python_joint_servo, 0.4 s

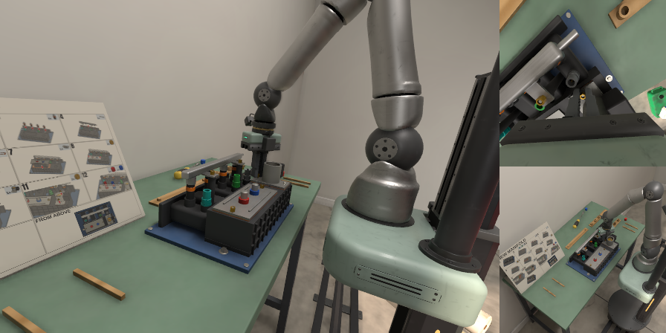R joints 24 11 23 137 -8 33 38, 369 -12 107, 0 0 -100, -54 -84 0, 9. Torso joints 544. Base. Camera 135 655 311, 35 -90 -26, -91 -39 12
arm.servo_j([0.414, 0.186, 0.402, 2.396, -0.131, 0.578, 0.665])
arm.gripper.move(0.009)
torso.move(0.544)
base.move(0.000, 0.000, 0.000)

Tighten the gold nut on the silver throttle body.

arm.servo_j([0.417, 0.187, 0.407, 2.395, -0.133, 0.580, 0.643])
arm.gripper.move(0.024)
